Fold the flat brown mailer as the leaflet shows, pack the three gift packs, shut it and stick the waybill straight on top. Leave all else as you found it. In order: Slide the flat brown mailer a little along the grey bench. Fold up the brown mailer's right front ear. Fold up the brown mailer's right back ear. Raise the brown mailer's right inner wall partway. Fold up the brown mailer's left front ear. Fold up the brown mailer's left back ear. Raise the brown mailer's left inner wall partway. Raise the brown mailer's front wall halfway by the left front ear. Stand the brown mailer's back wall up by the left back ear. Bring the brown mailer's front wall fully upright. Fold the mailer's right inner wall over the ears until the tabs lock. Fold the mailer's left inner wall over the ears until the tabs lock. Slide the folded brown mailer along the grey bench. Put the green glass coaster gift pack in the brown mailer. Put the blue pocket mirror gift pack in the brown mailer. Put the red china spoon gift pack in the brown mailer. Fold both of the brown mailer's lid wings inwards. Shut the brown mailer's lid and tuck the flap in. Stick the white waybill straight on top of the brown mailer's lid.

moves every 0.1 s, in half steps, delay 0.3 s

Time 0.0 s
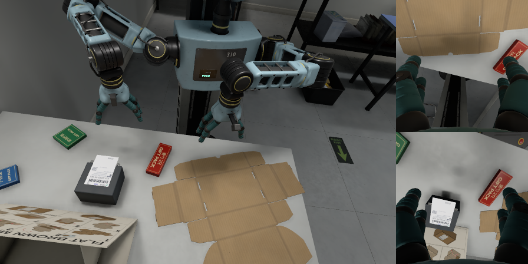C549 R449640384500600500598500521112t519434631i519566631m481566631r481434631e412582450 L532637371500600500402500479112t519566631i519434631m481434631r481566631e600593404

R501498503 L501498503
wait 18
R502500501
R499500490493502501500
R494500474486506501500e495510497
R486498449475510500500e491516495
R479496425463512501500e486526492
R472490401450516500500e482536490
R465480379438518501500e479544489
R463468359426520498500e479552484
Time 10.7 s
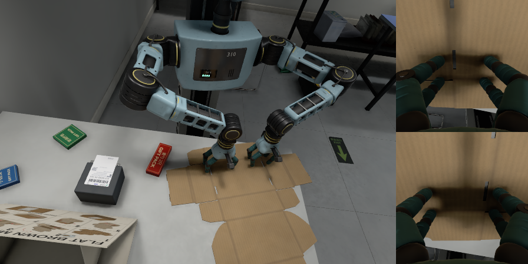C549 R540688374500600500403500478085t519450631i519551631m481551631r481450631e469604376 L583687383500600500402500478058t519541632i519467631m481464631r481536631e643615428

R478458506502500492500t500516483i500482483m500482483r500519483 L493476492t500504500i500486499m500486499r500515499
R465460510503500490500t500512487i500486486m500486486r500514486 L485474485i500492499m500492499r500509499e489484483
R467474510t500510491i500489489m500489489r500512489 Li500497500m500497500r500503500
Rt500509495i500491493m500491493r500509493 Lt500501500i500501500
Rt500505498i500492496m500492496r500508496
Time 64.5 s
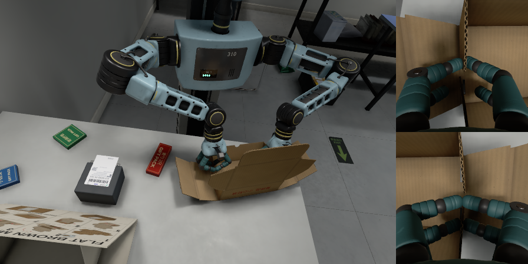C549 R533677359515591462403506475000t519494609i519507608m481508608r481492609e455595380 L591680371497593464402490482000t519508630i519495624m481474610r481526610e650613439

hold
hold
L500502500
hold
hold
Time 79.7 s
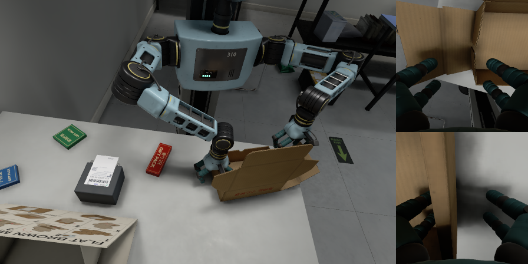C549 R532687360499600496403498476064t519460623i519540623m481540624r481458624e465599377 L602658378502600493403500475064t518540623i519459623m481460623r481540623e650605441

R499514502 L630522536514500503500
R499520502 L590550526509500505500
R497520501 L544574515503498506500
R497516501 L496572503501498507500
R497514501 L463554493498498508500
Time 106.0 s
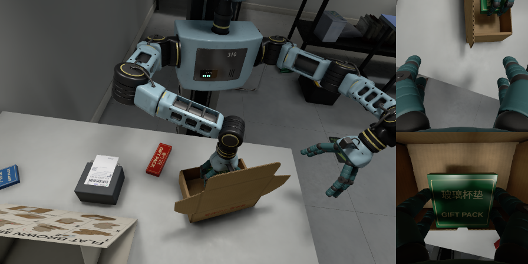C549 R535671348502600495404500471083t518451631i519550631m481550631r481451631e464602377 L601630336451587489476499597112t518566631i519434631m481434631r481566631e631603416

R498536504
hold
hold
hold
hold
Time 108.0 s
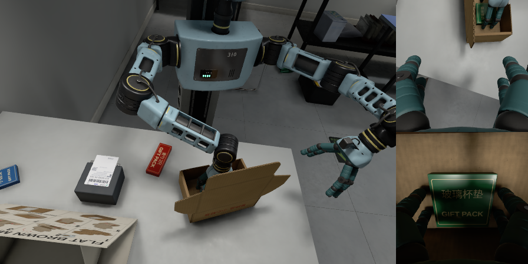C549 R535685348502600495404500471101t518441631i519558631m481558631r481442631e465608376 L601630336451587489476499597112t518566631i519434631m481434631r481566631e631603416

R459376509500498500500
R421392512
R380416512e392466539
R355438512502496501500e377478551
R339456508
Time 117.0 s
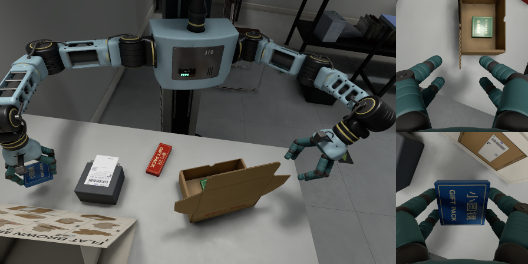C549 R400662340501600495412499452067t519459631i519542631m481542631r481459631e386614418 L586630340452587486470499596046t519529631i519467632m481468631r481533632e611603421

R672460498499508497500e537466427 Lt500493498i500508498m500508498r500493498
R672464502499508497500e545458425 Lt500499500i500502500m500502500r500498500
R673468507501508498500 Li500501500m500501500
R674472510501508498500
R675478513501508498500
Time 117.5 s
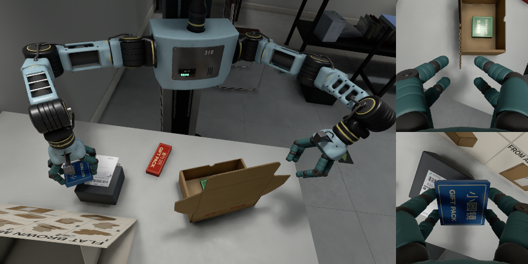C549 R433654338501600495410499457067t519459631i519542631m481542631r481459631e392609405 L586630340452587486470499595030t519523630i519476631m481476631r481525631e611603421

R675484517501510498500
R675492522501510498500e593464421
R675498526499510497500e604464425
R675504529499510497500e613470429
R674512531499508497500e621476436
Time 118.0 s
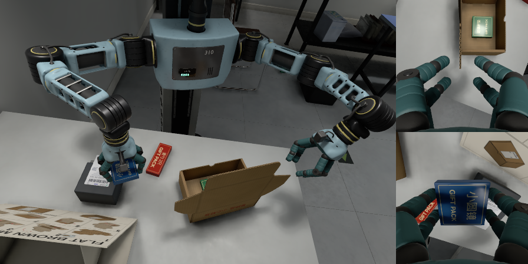C549 R467650340501600495407499462067t519459631i519542631m481542631r481459631e406601389 L586630340452587486470499595034t519525631i519475631m481475631r481526631e611603421

R674518531502508496500e632484442
R673526530502508496500
R672532527
R671538524499504497500
R665544519499504497500
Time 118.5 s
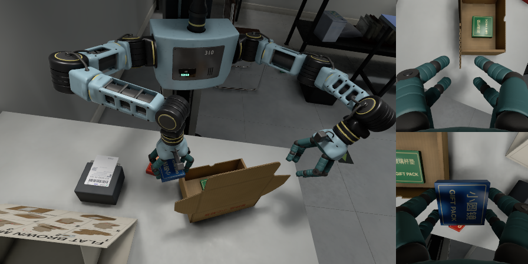C549 R501652345501600495405499468067t519459631i519542631m481542631r481459631e430596377 L586630340452587486470499595034t519525631i519475631m481475631r481526631e611603421

R637554512
R603564508
R561550506
R529530505
hold
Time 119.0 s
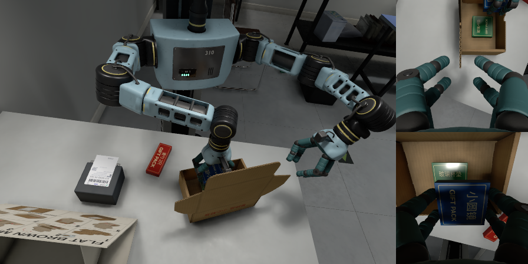C549 R531661348500600495404499471067t519459631i519542631m481542631r481459631e457600373 L586630340452587486470499595034t519525631i519475631m481475631r481526631e611603421

hold
hold
hold
hold
hold
R496500500 L496498503
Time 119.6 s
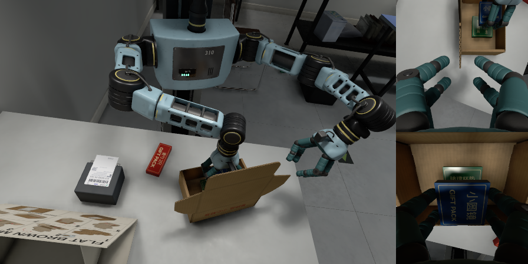C549 R535665348502600495404500471067t519459631i519542631m481542631r481459631e461602373 L586630340452587486470499596034t519525631i519475631m481475631r481526631e611603421

L494498503
R496500500
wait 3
R497530501
R497560501
R496582503
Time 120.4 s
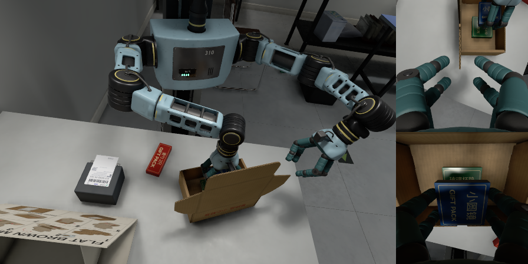C549 R535665348502600495404500471067t519459631i519542631m481542631r481459631e461602373 L586630340452587486470499596034t519525631i519475631m481475631r481526631e611603422

R496584503
R498568504
R498550504
hold
hold
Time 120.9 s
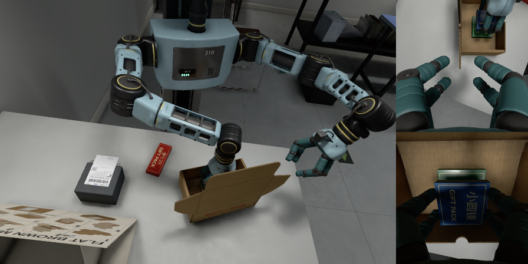C549 R535678348501600495404500471067t519459631i519542631m481542631r481459631e462609372 L586630340452587486470499595034t519525631i519475631m481475631r481526631e611603422

hold
R499500502
hold
hold
Rt500506500i500490499m500490499r500510499
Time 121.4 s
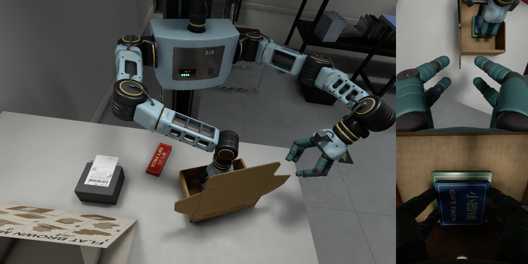C549 R535683348502600495404500471067t519459631i519542631m481542631r481459631e462610372 L586630340452587486470499596034t519525631i519475631m481475631r481526631e611603422

Rt500502500i500497500m500497500r500503500
Rt500499500i500501500m500501500r500499500
Rt500497500i500503500m500503500r500497500
Rt500495500i500505500m500505500r500495500
Rt500491500i500508500m500509500r500491500
Rt500493500i500505500m500505500r500493500
Rt500496500r500496500
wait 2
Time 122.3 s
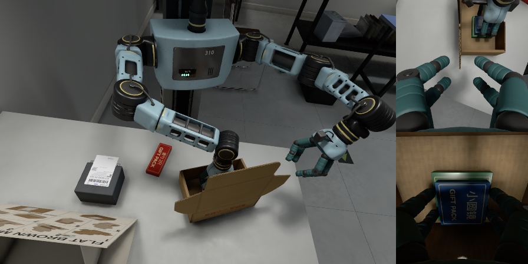C549 R535683348502600495404500471081t519452631i519549631m481549631r481452631e462610372 L586630340452587486470499596034t519525631i519475631m481475631r481526631e611603422

R496494503
R496472503
R496442503e496466503
R494408506e494452503
R488386514
R458392532500506500500
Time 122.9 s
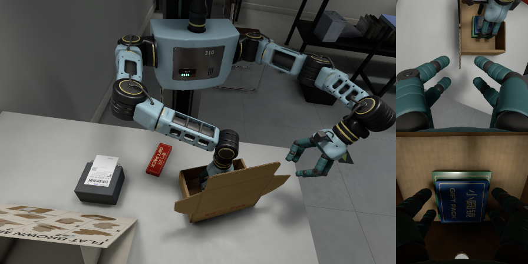C549 R535679348502600495404500471084t519450631i519550631m481550631r481450631e461608372 L586630340452587486470499596034t519525631i519475631m481475631r481526631e611603422

R425412550500512500500
R393442563500520500500
R373468570502526501500
R363488576502532501500
R363506581504536502500
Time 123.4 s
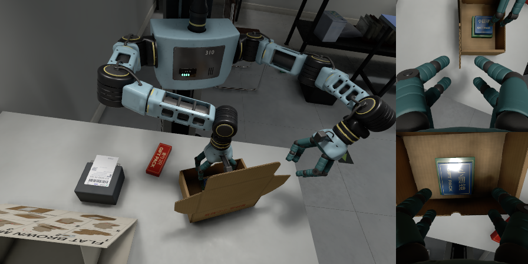C549 R526660354502600494403500476084t519450631i519550631m481550631r481450631e449597373 L586630340452586486470499596034t519525631i519475631m481475631r481526631e611603422

R366524580504546502500
R369542574504554502500
R373558567502556501500e390524552
R378570557501554503500e398534554
R408584544502538501500e425542541
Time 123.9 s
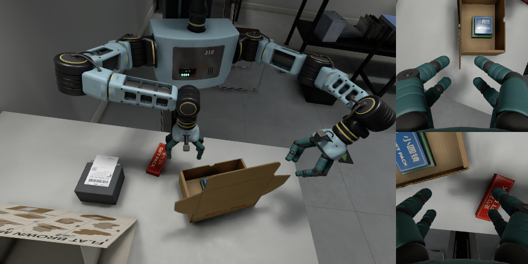C549 R499662369501600494400501502084t519450631i519550631m481550631r481450631e423597379 L585630340452587486470499596034t519525631i519475631m481475631r481526631e611603421

R440588527e458540523
R471568516e485528508
R486540509501504503500
hold
R498504504
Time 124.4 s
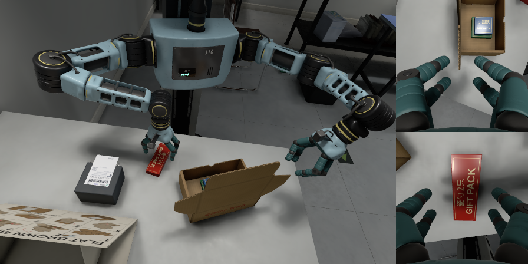C549 R482677376499600495403501526084t519450631i519550631m481550631r481450631e408604387 L585630340452587486470499596034t519525631i519475631m481475631r481526631e611603421

R499500502500500500500
hold
hold
R502518501t500506500i500495500m500495500r500504500
R503534499
R502546501t500506500i500495500r500504500
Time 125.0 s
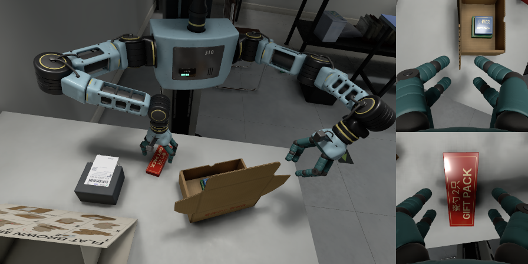C549 R481679376499600495404500527084t519450631i519550631m481550631r481450631e408605387 L585630340452587486470499596034t519525631i519475631m481475631r481526631e611603421

R500546500t500506500i500495500m500495500r500504500
R499532502t500506500i500495500m500495500r500504500
R499518502t500506500i500495500m500495500r500504500
Rt500505500i500495500m500495500r500504500
Rt500505500i500495500m500495500r500504500
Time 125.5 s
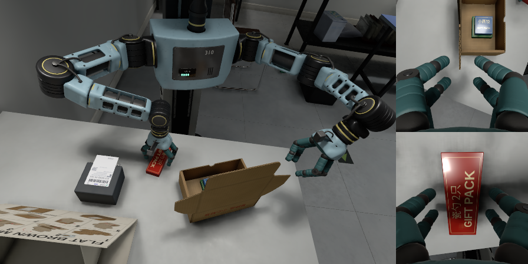C549 R482686376498600495404500527071t519457631i519544631m481544631r481455631e410608385 L585630340452587486470499596034t519525631i519475631m481475631r481526631e611603421

Rt500505500i500495500m500495500r500505500
Rt500505500i500495500m500495500
Rt500505500i500495500m500495500r500505500
Rt500505500i500495500m500495500r500505500
Rt500505500i500495500m500495500r500505500
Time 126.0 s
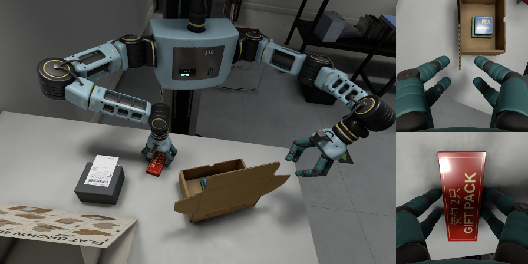C549 R482688376499600495404500527056t519465631i519538631m481538631r481460631e410608385 L585630340452587486470499595034t519525631i519475631m481475631r481526631e611603421

Rt500499500i500499500m500495500r500505500
Rt500499500m500500499r500505500
Rm500501500r500505500
Rt500501500i500498500m500498500r500501500
Rt500505499i500493499m500492499r500506499
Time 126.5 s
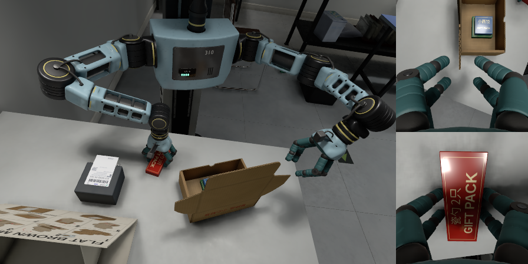C549 R482688376499600495404500527050t519468631i519534631m481533631r481466631e410608385 L585630340452587486470499596034t519525631i519475631m481475631r481526631e611603421

Rt500508499i500487498m500486498r500511498
Rt500509498i500485497m500485497r500514497
Rr500514497
R502498501i500487498
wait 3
R502468501500498500500
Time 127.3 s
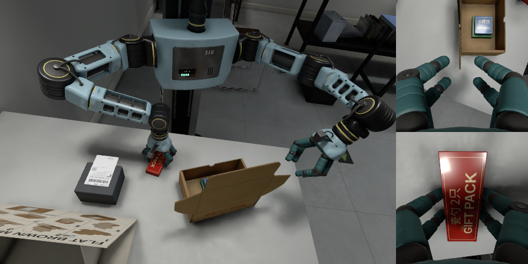C549 R482688376499600495404500527047t519469631i519532631m481532631r481469631e410608385 L585630340452587486470499596034t519525631i519475631m481475631r481526631e611603421

R505436496500494500500
R513402480500476500500
R525384461500454500500
R542382448500428500500e529452488
R556388444500408500500e544450481
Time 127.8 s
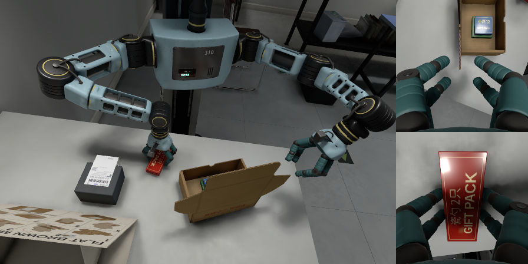C549 R482682375499600495403500525047t519469631i519533631m481532631r481469631e410606386 L585630340452587486470499596034t519525631i519475631m481475631r481526631e611603421

R562404449500394500500
R562420456500388500500
R563438464500386500500
R561452467498386499500
R560464469498384499500
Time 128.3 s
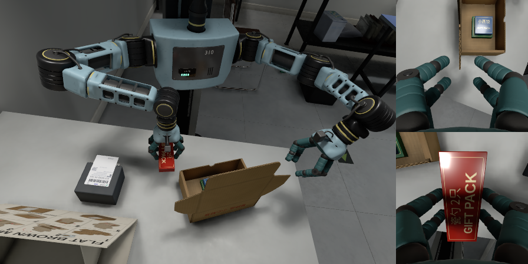C549 R492660365501600495404500471047t519469631i519533631m481532631r481469631e417597382 L585630340452587486470499595034t519525631i519475631m481475631r481526631e611603421

R561472467499384497500e559500475
R564480466499384497500e565498476
R572488464499386497500
R586500463498388499500
R604514459498396499500
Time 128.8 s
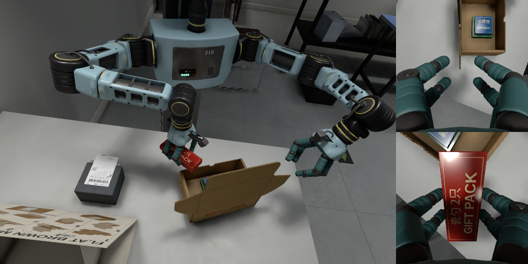C549 R503652359504600497447500415047t519469631i519533631m481532631r481469631e426596378 L585630340452587486470499595034t519525631i519475631m481475631r481526631e611603421

R619534457498420499500
R623552457498448499500
R603566465498472499500
R572572476
R539556487
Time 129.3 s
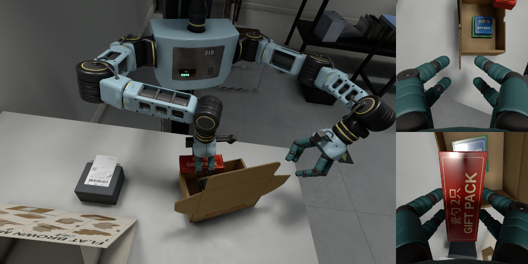C549 R523654349505600502522501402047t519469631i519533631m481532631r481469631e451600372 L585630340452587486470499595034t519525631i519475631m481475631r481526631e611603421

hold
L496498503
hold
hold
hold
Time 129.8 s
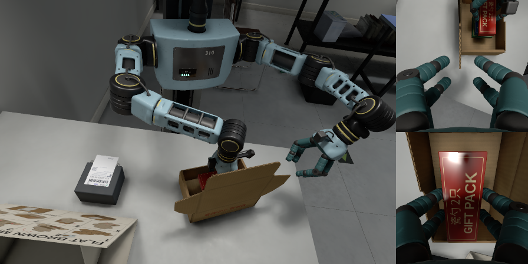C549 R536665345505600502530501405047t519469631i519533631m481532631r481469631e461605372 L586630340452587486470499596034t519525631i519475631m481475631r481526631e611603422

R499524502
R499548502
R499564502
R498564504
R498550504
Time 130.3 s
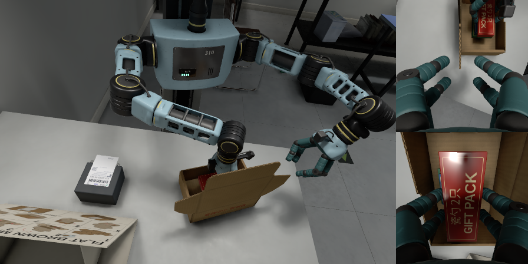C549 R536668345505600502530500404047t519469631i519533631m481532631r481469631e462607372 L586630340452587486470499595034t519525631i519475631m481475631r481526631e611603421

R498536504
hold
R497510501
hold
hold
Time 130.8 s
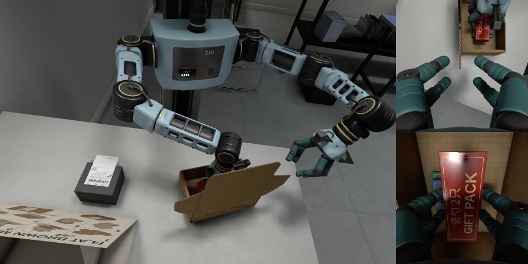C549 R536678345505600502530500404047t519469631i519533631m481532631r481469631e462611372 L586630340452587486470499596034t519525631i519475631m481475631r481526631e611603421

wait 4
R496498503
hold
hold
hold
Rt500506499i500490498m500490498r500510498
Rt500502500i500497500m500496500r500503500
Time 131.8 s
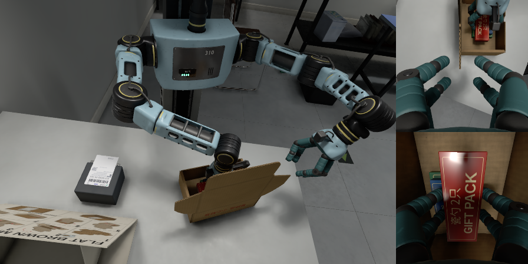C549 R536679345505600502530500404049t519468631i519534631m481533631r481468631e462612372 L586630340452587486470499596034t519525631i519475631m481475631r481526631e611603421

Rt500499500i500501500m500501500r500499500
Rt500497500i500503500m500503500r500497500
Rt500495500i500505500m500505500r500495500
Rt500493500i500506500m500506500r500493500
Rt500495500i500504500r500495500
Ri500502500m500502500
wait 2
R497494501
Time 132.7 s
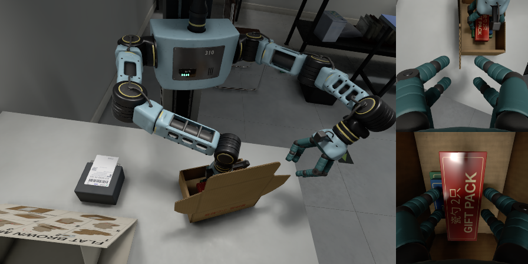C549 R536679345505600502530500404061t519461631i519539631m481539631r481461631e462612372 L586630340452587486470499596034t519525631i519475631m481475631r481526631e611603421

R498468504
R495438504
R484406509
R464386512501500498500e458444502
R428388516503500495500e421442503
R396400516502500492500e387454507
R372408515503500490500
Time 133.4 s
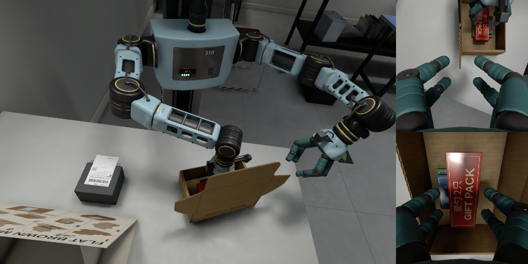C549 R534666346505600501530500404062t519461631i519539631m481539631r481461631e459606372 L586630340452586486470499596034t519525631i519475631m481475631r481526631e611603421

R363412510505500487500
R364408499508500486500
R371402487508500481500
R383394468510500478500
R395390450510500473500
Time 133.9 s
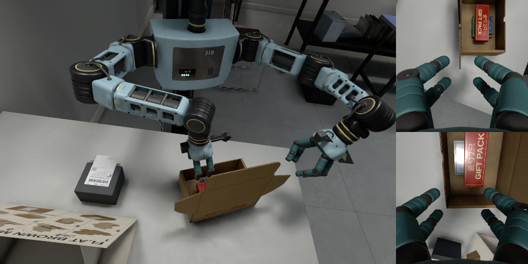C549 R511647348513599503529499404062t519461631i519539631m481539631r481461631e433599375 L585630340452587486470499596034t519525631i519475631m481475631r481526631e611603421

R411390429513500468500
R429402409514500462500
R462444389512500461500e536498481
R500490375510500465500
R530532373507500474500
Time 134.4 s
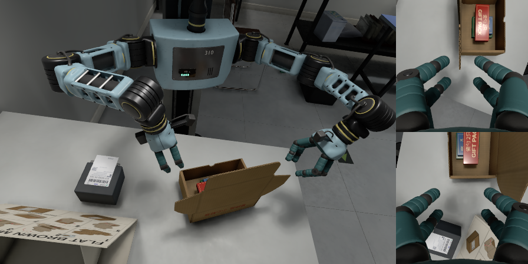C549 R493628339530595509529500404062t519461631i519539631m481539631r481461631e420598380 L585630340452587486470499595034t519525631i519475631m481475631r481526631e611603421

R546556386
R539550423
R524530460
hold
R501504498
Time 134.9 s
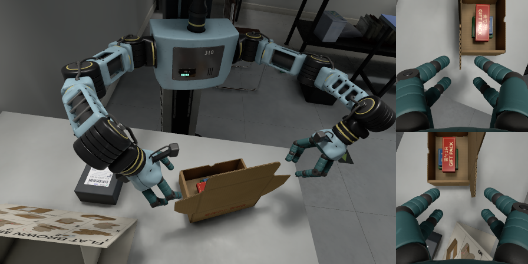C549 R496629314548586517530502405062t519461631i519539631m481539631r481461631e439600373 L585631339452587486470499595034t519525631i519475631m481475631r481526631e611603421

hold
hold
hold
hold
R500500504
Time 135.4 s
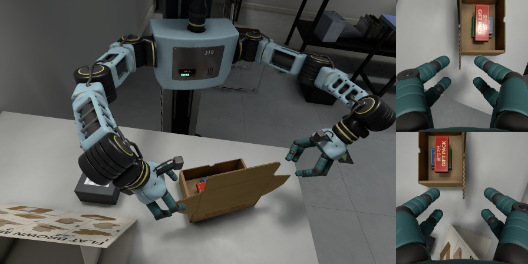C549 R497630312548586515530501405062t519461631i519539631m481539631r481461631e442601373 L585630340452587486470499596034t519525631i519475631m481475631r481526631e611603422

R502500505
hold
hold
hold
hold
R511522508t500505500i500495500m500495500r500505500 L487524500t500495500i500505500m500505500r500494500
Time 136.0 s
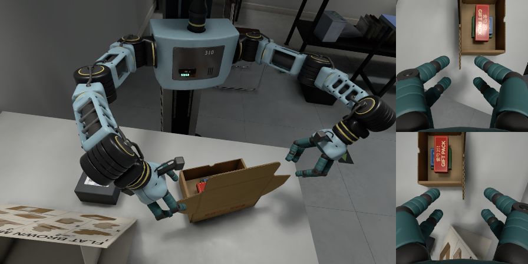C549 R497631312548587515530501404062t519461631i519539631m481539631r481461631e442601373 L585630340452587486470499595034t519525631i519475631m481475631r481526631e611603422

R525546513500502500500 L478546495498500499500
R531558514t500505500i500495500m500495500 L470560493t500495500m500505500r500494500
R532558513t500505500i500495500m500495500r500505500 L470558493t500495500i500505500m500505500r500494500
R527550513t500505500i500495500m500495500r500505500 L473550495t500495500i500505500m500505500r500494500
R523542512t500505500i500495500m500495500r500505500 L477542497t500495500i500505500m500505500r500494500
R516526509t500504500i500495500m500495500r500505500 L485528499t500495500i500505500m500505500r500494500
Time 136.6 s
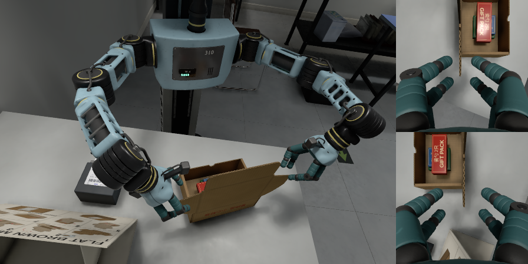C549 R501639313548587515529501404051t519467631i519534631m481534631r481466631e440604372 L581638338452587486470499596024t519519631i519480631m481480631r481520631e611607421

R508514507t500505500i500495500m500495500r500505500 Lt500495500i500505500m500505500r500494500
Ri500495500m500495500r500505500 Lt500495500i500505500m500505500r500494500
Rt500504500i500495500m500494500r500505500 L498500504t500495500i500505500m500505500r500494500
Rt500504501i500495500m500494500r500506500 Lt500495500i500505500m500505500r500494500
Rt500504501i500495500m500494500r500506500 Lt500495500i500505500m500505500r500494500
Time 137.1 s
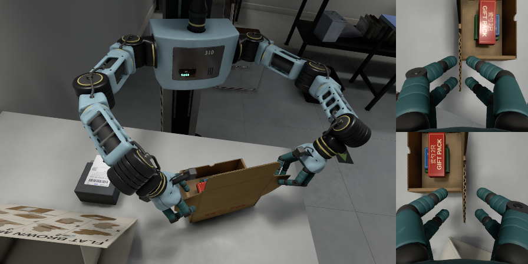C549 R505644315548587515529501404037t519474631i519527631m481527631r481473631e440607372 L579644337452587486470499596009t519512631i519487631m481487631r481511632e611609421

Rt500505500i500495500m500494500r500506500 Lt500495500i500505500m500505500
Rt500506500i500495500m500494500r500506500 Lt500497498i500504498m500505498r500494497
Rt500506500i500495500m500494500r500506500 Lt500492495i500513493m500514493r500486492
Rt500505500i500495500m500494500r500506500 Lt500487492i500521488m500522487r500478486
Rt500506500i500495500m500494500r500506500 Lt500486492i500523487m500523486r500476485
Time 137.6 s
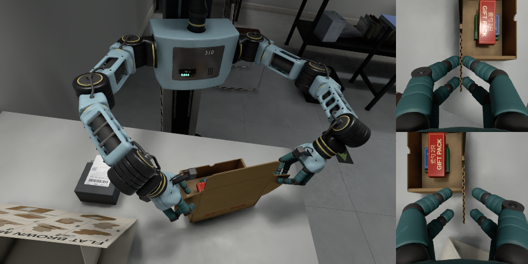C549 R505644315548587515529501404024t519480631i519520631m481519631r481481631e439607372 L579644337452587486470499595000t519507632i519490632m481491632r481507632e612609421

R498498504498502499500t500506500i500495500m500494500r500506500
R495498509494506499500t500506500i500495500m500494500r500506500 L498498508494496499500r500477486
R494498515492512498500t500506500i500495500m500494500r500506500 L496498516490490497500
R493500521488516496500t500506500i500495500m500494500r500506500 L493498521488484498500
R495500527489522494500t500505500i500495500m500499500r500505500 L493498526488478498500
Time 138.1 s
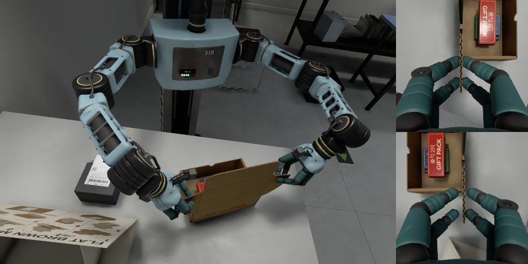C549 R504644315548587514528500404009t519489631i519514631m481511631r481489631e438607372 L578644337452587485470500595000t519505630i519492630m481492631r481505631e612609421

R495500529494538494500t500501500i500495500m500500499r500502500 L489498528491462500500
R497500535498556495500t500504498i500496498m500493497r500505498e430490528 L484500530496444503500
R501500537501570494500t500510495i500487494m500482492r500513494 L478500532499428506500
R503500540503578495500t500516491i500480488m500474486r500520488 L477500531499422506500
R508500541504580493500t500517491i500477487m500471484r500522487 L473500529499418506500
